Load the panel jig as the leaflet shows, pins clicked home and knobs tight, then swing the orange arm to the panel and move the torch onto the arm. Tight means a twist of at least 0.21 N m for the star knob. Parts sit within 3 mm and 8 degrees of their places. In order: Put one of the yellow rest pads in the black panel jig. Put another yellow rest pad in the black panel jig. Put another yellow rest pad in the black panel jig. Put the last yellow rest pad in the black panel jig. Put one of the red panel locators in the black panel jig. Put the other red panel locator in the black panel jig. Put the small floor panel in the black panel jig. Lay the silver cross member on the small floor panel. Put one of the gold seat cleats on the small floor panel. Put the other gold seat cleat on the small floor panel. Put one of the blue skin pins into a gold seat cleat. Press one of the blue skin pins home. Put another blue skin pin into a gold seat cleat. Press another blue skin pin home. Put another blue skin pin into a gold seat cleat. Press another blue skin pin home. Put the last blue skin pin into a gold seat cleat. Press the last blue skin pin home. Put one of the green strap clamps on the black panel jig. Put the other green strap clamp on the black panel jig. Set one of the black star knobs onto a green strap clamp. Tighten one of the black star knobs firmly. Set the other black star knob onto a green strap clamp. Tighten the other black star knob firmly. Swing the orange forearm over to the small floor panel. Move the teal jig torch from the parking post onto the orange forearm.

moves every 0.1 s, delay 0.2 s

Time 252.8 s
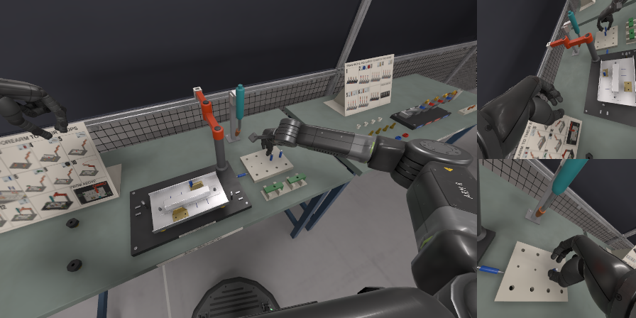C547 R530625383499600509488491599022t515528624i524565625m507566625r490540566l478539559e598567309 L392559331500600500455500410013t515467625i524440626m506439625r490460566l478461560e364559253 E491547

R506510503
hold
hold
hold
hold
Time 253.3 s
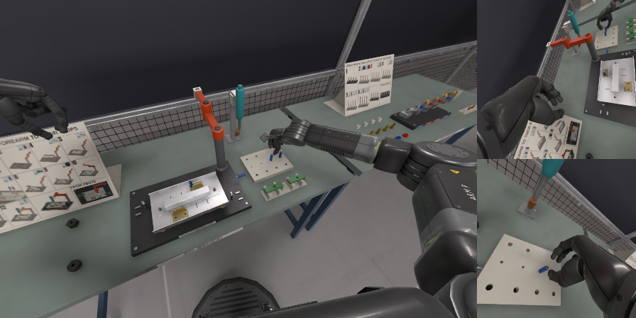C547 R537629387499600509485491598022t515528624i524565625m507566625r490540566l478539559e600567307 L392559331500600500455500411013t515467625i524440626m506439625r490460566l478461560e364559253 E491547

hold
R500506499
R499513499
R499518499
R499517499
R500514499
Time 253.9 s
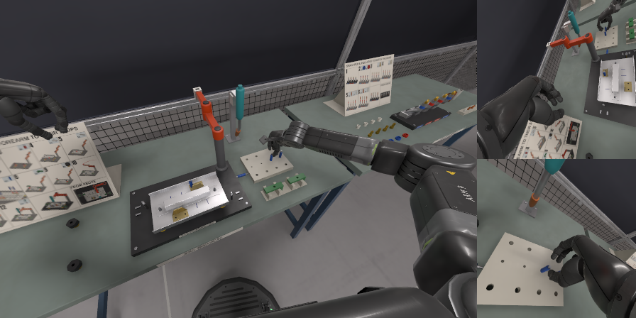C547 R537632387499600509485491599022t515528624i524565625m507566625r490540566l478539559e600568308 L392559331500600500455500410013t515467625i524440626m506439625r490460566l478461560e364559253 E491547

R501510498
R501505499
hold
hold
Rt500503500i500498500m500497500
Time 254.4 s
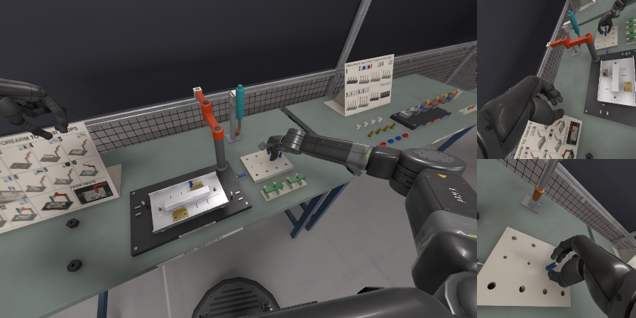C547 R536638387499600509485491599022t515528624i524565625m507566625r490540566l478539559e598572308 L392559331500600500455500411013t515467625i524440626m506439625r490460566l478461560e364559253 E491547

Rt500505500i500496500m500495500
Rt500505500m500495500
Rt500505500i500496500m500495500
Rt500504500i500496500m500495500
Rt500504500i500496500m500495500
Rt500504500i500496500m500495500
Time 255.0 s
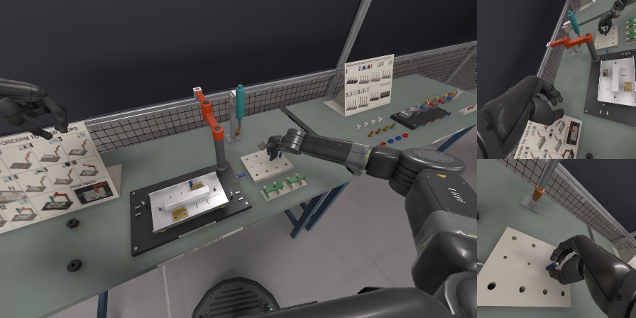C547 R536638387499600509485491598011t515534624i524561625m507559625r490540566l478539559e598572308 L392559331500600500455500411013t515467625i524440626m506439625r490460566l478461560e364559253 E491547

Rt499500500i500496501m500499500
Ri500495500
Rt500505498i499499499m500497498
Rt501510497i499499498m499495498r500500499l500500499
Rt502511497m499495498r500500497l501500497
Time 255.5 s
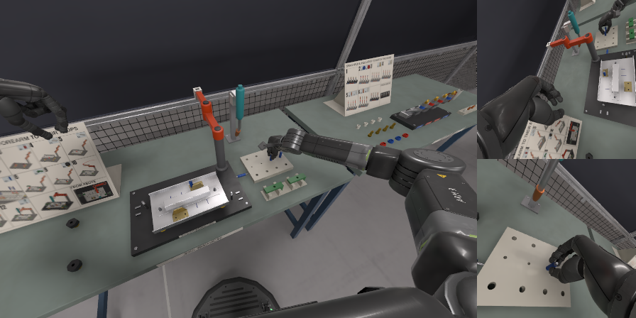C547 R536638387499600509485491598006t514535625i524555626m507556626r490540566l478539559e598572308 L392559331500600500455500410013t515467625i524440626m506439625r490460566l478461560e364559253 E491547

Ri499497499
Rt501508498r500500497l501501497
Ri499495498r500500497l501501498
Rt500507498i499495498l501501498
Rr500500497l500500498
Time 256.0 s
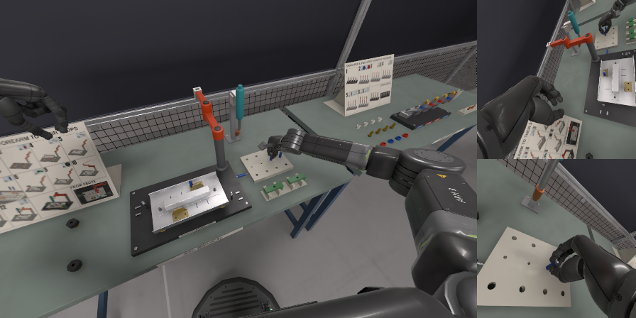C547 R536638387499600509485491599003t515538624i524557625m506555625r490540562l479540556e598572308 L392559331500600500455500411013t515467625i524440626m506439625r490460566l478461560e364559253 E491547

hold
R501497499i499496499r500501497l500500498
R501495499
R500488499
R500479499r500501499l500501499
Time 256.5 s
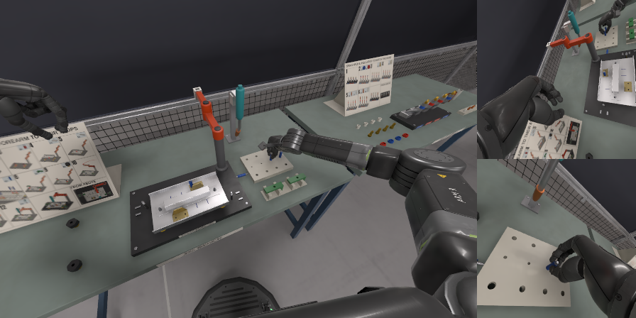C547 R536638387499600509485491599003t515538624i524557625m506555625r490541558l479540553e598572308 L392559331500600500455500411013t515467625i524440626m506439625r490460566l478461560e364559253 E491547

R495473494500498501500
R486475485500495501500e504487501
R475481475500491500500
R467486467500488500500
R461489462500486500500
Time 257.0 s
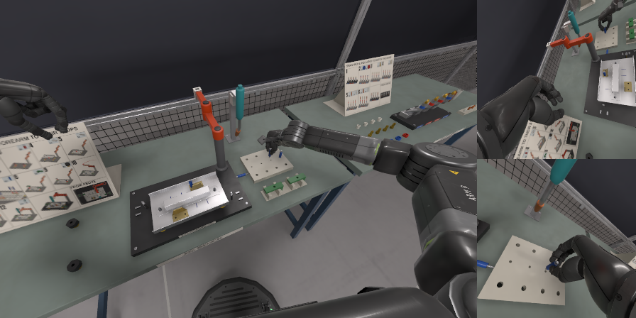C547 R532628383498600509481491598003t515538624i524557625m506555625r490542557l478541551e600568307 L392559331500600500455500411013t515467625i524440626m506439625r490460566l478461560e364559253 E491547

R459489460500485500500
R458490460499485500500
R459491461499485500500i499495498r500501499l500501500e488497509
R459491461500485500500e486497510
R461492461500485500500t500507498e484499510
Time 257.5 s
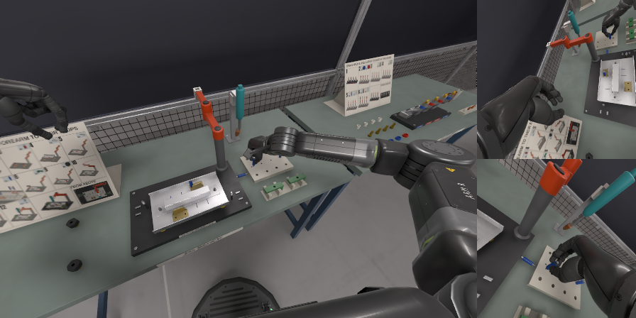C547 R512623365496600508457491590003t515538624i524557625m506555625r490542557l478541551e599567309 L392559331500600500455500411013t515467625i524440626m506439625r490460566l478461560e364559253 E491547

R460493461500485500500e481502511
R460494461500485500500i499496499e478502512
R459495460500486500500e474502513
R459495460500486500500
R460495461499485501500
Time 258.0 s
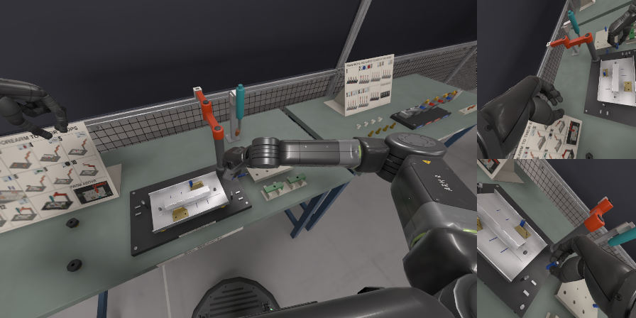C547 R491619345495600507435491576003t515537624i524557625m506555625r490543556l478542551e590567314 L392559331500600500455500411013t515467625i524440626m506439625r490460566l478461560e365559253 E491547

R461496463499483501500
R459497465500483501500
R457498468500485500500e459501510
R454499471500487500500e454500509
R453500475500488500500e454500507
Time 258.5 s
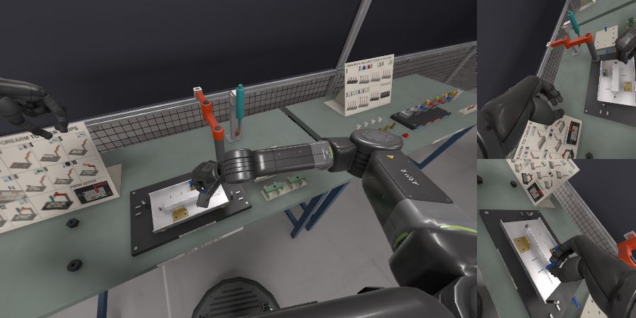C547 R469618326492600505417491555003t515537624i524557625m506555625r490543556l478542551e574568320 L392559331500600500455500411013t515467625i524440626m506439625r490460566l478461560e365559253 E491547

R457504479500490501500e457503503
R464507484500491501500t500509497i499495498
R476512489500493501500t500510497i498494498
R489516494t500511496m500496498
R498514497
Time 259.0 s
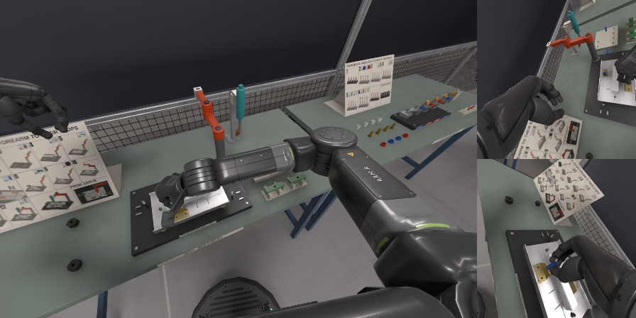C547 R448620316492600503408491538003t515538624i524556625m506555625r490543556l478542551e553569323 L392559331500600500455500410013t515467625i524440626m506439625r490460566l478461560e365559253 E491547

R501507499t500507498i499495498m500497499
hold
hold
hold
hold
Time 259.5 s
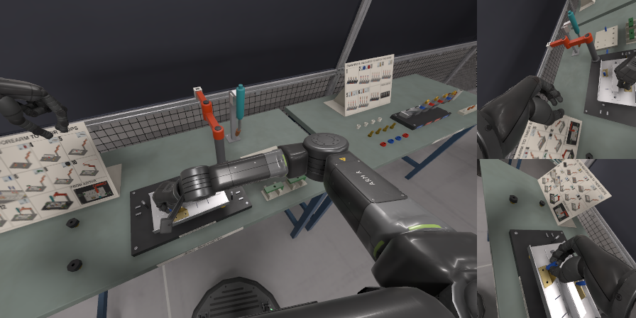C547 R446625315491600503407491537003t514537624i523556625m506555625r490543556l478542551e550573322 L392559331500600500455500411013t515467625i524440626m506439625r490460566l478461560e365559253 E491547

hold
R502499499501500500500
R502500498502500500500
R503502496504500500500
R502503496
R502503498
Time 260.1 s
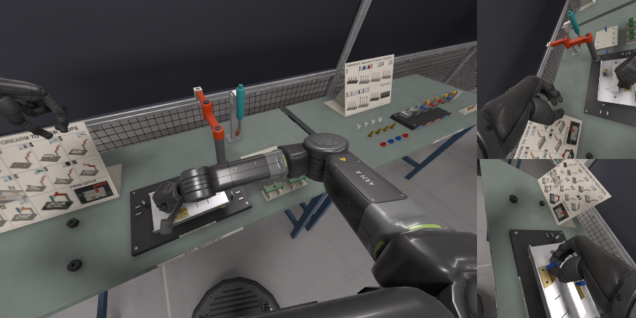C547 R446625315491600505407490537003t514537624i523556625m506555625r490543556l478542551e550573322 L392559331500600500455500410013t515467625i524440626m506439625r490460566l478461560e365559253 E491547

R501503499
R501504499
R501504499
R501504500
R501504500
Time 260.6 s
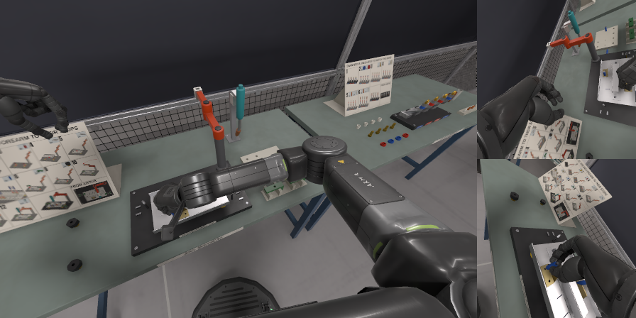C547 R446627314492599507407490536003t514537624i523556625m506555625r490543556l478542551e550575322 L392559331500600500455500410013t515467625i524440626m506439625r490460566l478461560e365559253 E491547

R502504499
R502504499
R501504499
Rt501509497
R501498499t501510497
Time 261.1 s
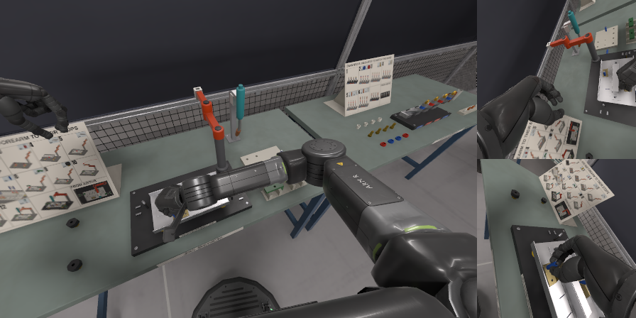C547 R446630314491599507407489536003t514537624i523556625m506554625r490543556l478542551e550576321 L392559331500600500455500411013t515467625i524440626m506439625r490460566l478461560e365559253 E491547

hold
R501499500i499495498
hold
hold
hold
